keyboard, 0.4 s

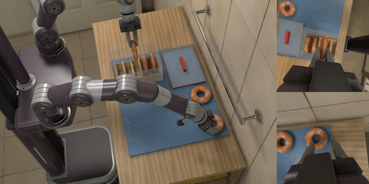R 219 1313 701, 47 87 15, 29 1 -96, 60. L -115 1171 1073, 8 91 -42, -98 0 -20, 21. Base. Camera 1392, -6 83 56, 100 8 0

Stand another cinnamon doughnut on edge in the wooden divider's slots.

R> d20 f39 w6 k1 x6 L> d1 f57 w1 i1 e1 x2
